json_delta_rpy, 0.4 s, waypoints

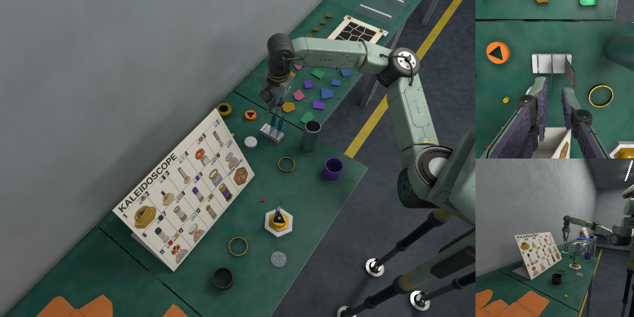R 736 -41 168, -1 0 -100, -100 -1 1, 16. Base. Camera 346 628 1088, 34 -40 -85, -79 -61 -3

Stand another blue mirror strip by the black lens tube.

{"arm": {"position": {"x": 5.8, "y": -6.9, "z": -2.0}, "rotation": {"roll": -0.4, "pitch": -0.3, "yaw": -0.4}}, "base": {"forward": -0.1, "left": 0.0, "turn_left": 0.0}}
